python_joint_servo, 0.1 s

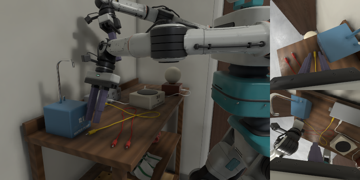R joints 110 6 -102 37 -47 105 -138, 537 -56 254, -27 28 -92, -16 -96 -24, 0. L joints 88 10 -92 64 69 -95 112, 601 123 56, 20 32 -93, 84 -54 0, 30. Torso joints 303. Base. Camera 400 746 314, 8 -97 -24, -100 -8 0
right.servo_j([1.927, 0.112, -1.785, 0.638, -0.825, 1.839, -2.404])
right.gripper.move(0.000)
left.servo_j([1.531, 0.169, -1.614, 1.120, 1.198, -1.654, 1.950])
left.gripper.move(0.030)
torso.move(0.303)
base.move(0.000, 0.000, 0.000)

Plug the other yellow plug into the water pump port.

left.servo_j([1.524, 0.175, -1.617, 1.129, 1.192, -1.644, 1.943])
